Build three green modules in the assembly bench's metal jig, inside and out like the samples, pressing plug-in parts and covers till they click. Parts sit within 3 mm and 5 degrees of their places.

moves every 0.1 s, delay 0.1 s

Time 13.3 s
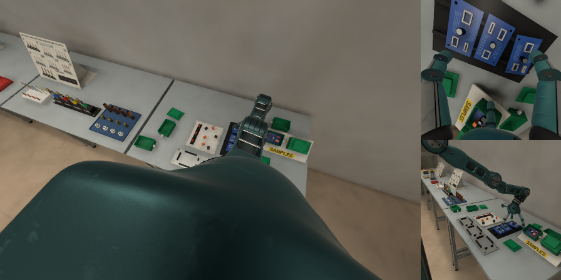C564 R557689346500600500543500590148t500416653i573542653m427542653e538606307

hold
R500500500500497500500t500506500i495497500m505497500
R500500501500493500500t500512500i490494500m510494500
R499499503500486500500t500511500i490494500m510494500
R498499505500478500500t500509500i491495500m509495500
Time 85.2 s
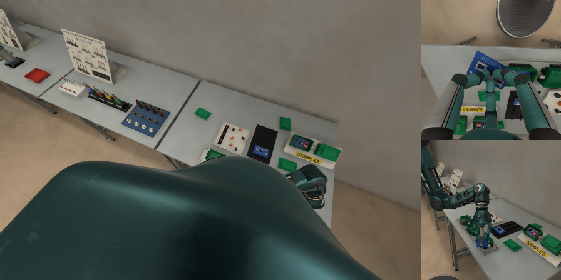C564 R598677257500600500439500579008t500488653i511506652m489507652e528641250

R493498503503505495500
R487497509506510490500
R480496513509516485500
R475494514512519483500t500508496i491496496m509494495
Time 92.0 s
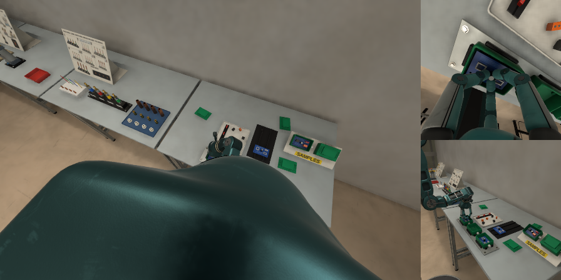C564 R510700316499600498592500460008t500489652i511506652m489507653e508644247

Ri490497495
Ri490497495
Ri490497495
Ri490497495
Ri490497495
Ri490497495
R501501500i490497495
R501503501501500499500i490497495
R501505501502500499500i490497495m510494494
R500507500i490497495
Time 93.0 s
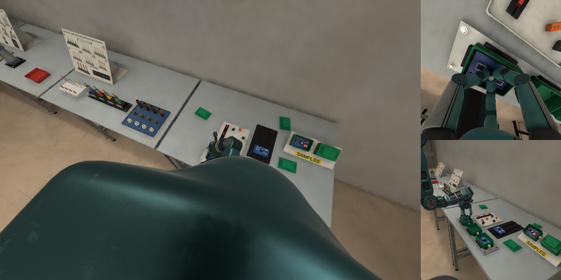C564 R511700316500600498592500460008t500489652i511506652m489507653e508644247

R500506500501500500500i490497495
R500504500i490497495
Rt500508496i488496494m511494494
R500503500t499509495i487496493m513493493
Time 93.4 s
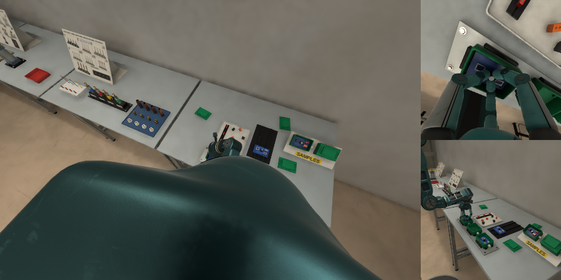C564 R511702317500600500592500460008t500489652i511506652m489506652e508644247

Rt499510495i486495493m514493492
Ri486495493
Ri486495493
R500500499i486495493
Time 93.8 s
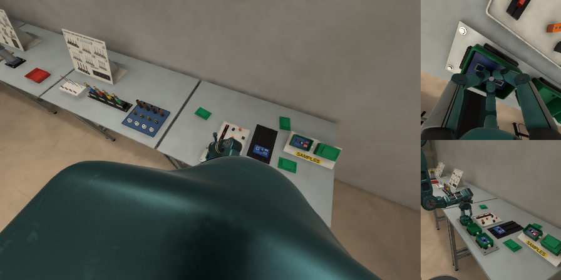C564 R511702317500600500592500460008t500489652i511506652m489506652e508644247

R499497499i486495493
R499494499i486495492m514493492
R499493499t500507497i490497495m510495495
R500495499i490497495m510495495
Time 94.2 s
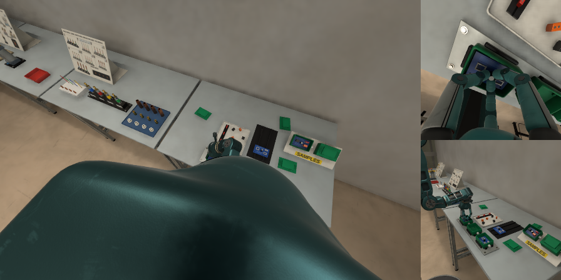C564 R510700316500600500592500460008t500489652i511506652m489506652e508644246

Ri490497496m510495495
Ri490497496m511495495
Ri490497495m511495494
Ri490497495m511495494
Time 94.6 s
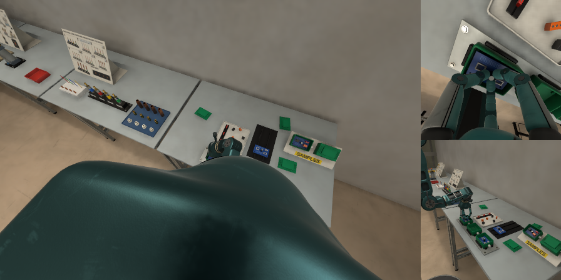C564 R510699316500600500592500460008t500489652i511506652m489507652e508644246

Ri490497495m511495494
Ri490497495m511495494
Ri490497495m511495494
Ri490497495m511495494
Ri490497495m511495494
Ri490497495m511495494
Ri490497495m511495494
R500501500501501499500i490497495m511495494
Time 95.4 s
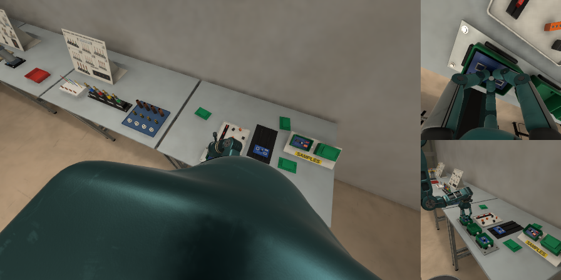C564 R510699316500600500592500460008t500489652i511506652m489506652e508644246

R500503501502501498500i490497495m511495494
R500506501i490497495m511495494
R501507501501501499500i490497495m511495494
R501506500i489497495m511495494
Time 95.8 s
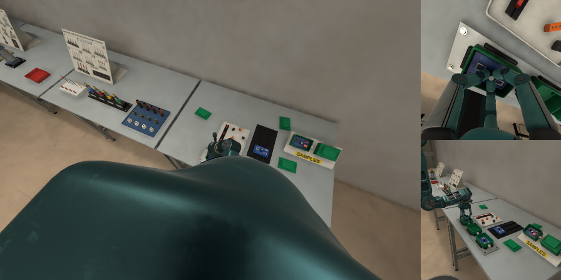C564 R510701316502600501591499459008t500489652i511506652m489506652e507644245

R500504500i489497495m511495494
Ri488497494m512494494
Rt500509496i486496493m513494493
Rt499510495i485495492m514493492
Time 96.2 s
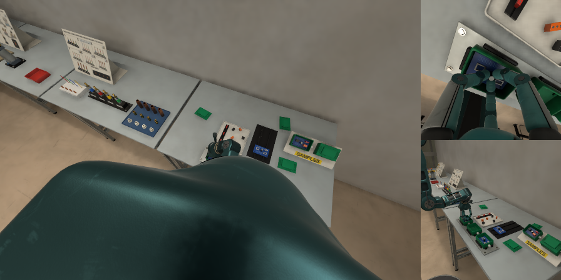C564 R511702317502600502591499459008t500489652i511506652m489506652e507644245

Ri485495492m514493492
Ri485495492m514493492
R500500499i485495492m514493492
R500497499i485495492m514493492
R499495499i485495492m514493492
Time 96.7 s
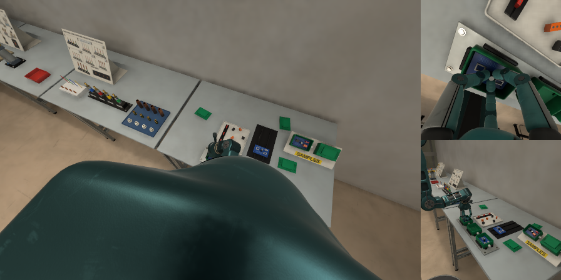C564 R510702316502600502591499459008t500489652i511506652m489506652e507644245

R499493498i485495492m514493492
Ri485495492m514493492
Ri485495492m514493492
Ri485495492m515493492
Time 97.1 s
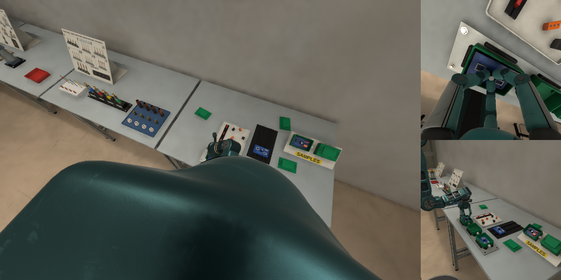C564 R510700316502600502591499459008t500489652i511506652m489506652e507644244

Ri485495492m515493492
Ri485495492m515493492
Rt500508496i487496493m513494493
R500499500t500506497i489498495m511495494
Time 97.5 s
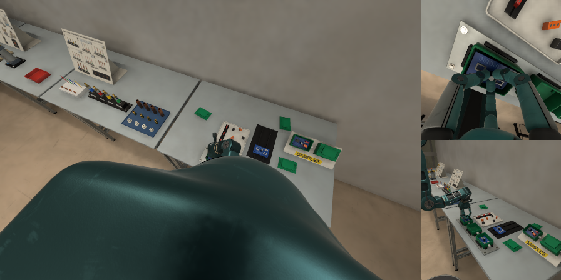C564 R510700315502600502591499459008t500489652i511506652m489506652e507644244

Ri489498495m511495494
Ri489497495m511495494
Ri489497495m511495494
Ri489497495m511495494
Ri489497495m511495494
R500502500500501500500i489497495m511495494
R500504501501502499500i489497495m511495494
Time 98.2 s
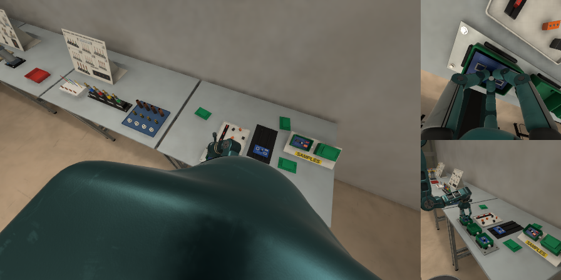C564 R510699316502600502591499459008t500489652i511506652m489506652e507644244

R500506500i489497494m511495494
R500507500i489497494m511495494
R500506500i489497494m511495494
R500505500i488497494m511495495
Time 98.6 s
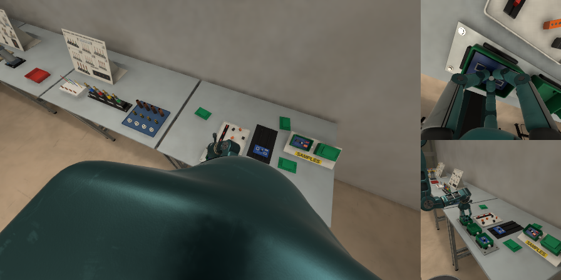C564 R510701316503600503590498457008t500489652i511507652m489506652e507644243

Rt500508496i486496493m512495494
Rt500509495i485495492m513494493
Ri484495492m514494493
Rt500510496i484495492m514494493
R500503499i484495492m513494493
R500501499i484495492m513494493
R499498498i484495491m513494493
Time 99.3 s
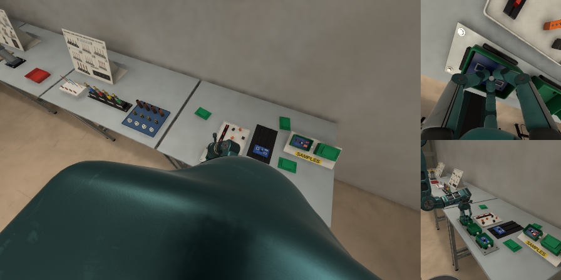C564 R510702316503600503590498457008t500489652i511507652m489506652e507644244

R499495498i484495491m514494493
R499493499i484495491m514494493
Rt500510495i484495492m514494493
R500498499t500508496i487496494m513495494
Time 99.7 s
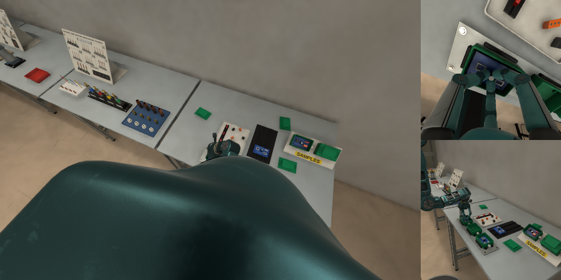C564 R510700315503600503590498457008t500489653i511506651m489506652e507644243

Rt500506497i489497495m511496495
Ri489497495m511496495
Ri489497494m511496494
Ri489497494m511496494
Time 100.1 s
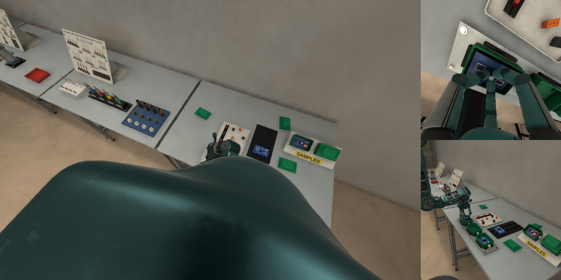C564 R510700315503600503590498457008t500488653i511506652m489506653e507644243

Ri489497494m511496494
Ri489497495m511496495
Ri489497495m511496495
Ri489497495m511496495
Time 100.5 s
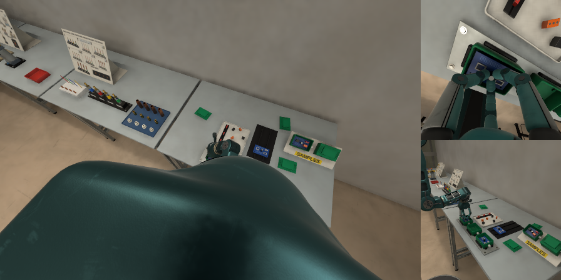C564 R510700315503600503590498457008t500488653i511506652m489506652e507644243

Ri489497495m511496495
Ri489497495m511496495
R501501501500500501500i489497494m511496494
R501503501501500502500i489497495m511496494
R501505501i489497495m511496494
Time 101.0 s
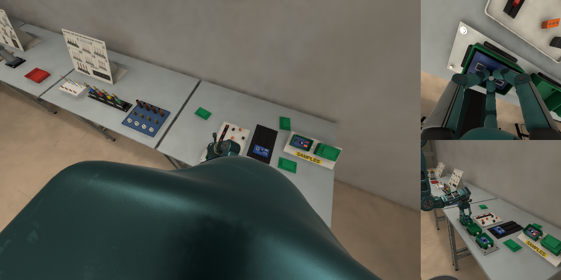C564 R510700315503600503590499457008t500488653i511507652m489506653e507644243

R501507501501500501500i489497495m511496495
R501506501i489497495m511496495
R500505500i488497494m511496494
Rt500508496i487496493m511496494
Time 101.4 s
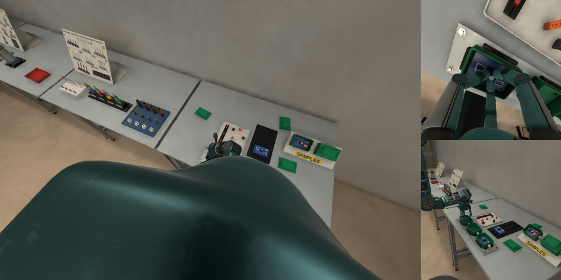C564 R511702316501600504590501457008t500489653i512507652m489506652e507644243

Rt500509495i485495492m513495493
Rt500510495i484495492m514495493
Ri484495492m514495493
Ri484495492m513495493
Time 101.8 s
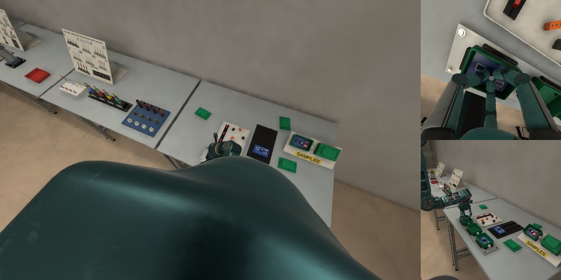C564 R511702316501600504590501457008t500489652i511507652m490506652e507644243

R499499498i485495492m514495493
R499495497i485495492m514495493
R499493498i485495492m514495493
R499493498t500507497i489497495m511496495
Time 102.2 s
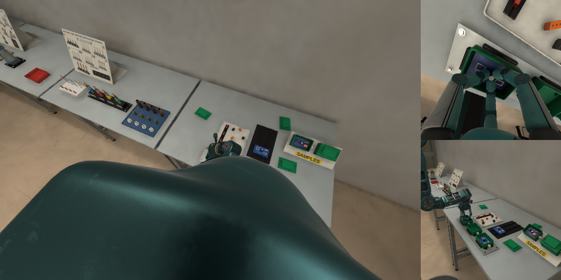C564 R510701316501600504590501457008t500489652i511506652m489506652e507644243

Ri489497495m511496495
R500498500i489497495m511496495
Ri489497495m511496495
Ri489497495m511496495
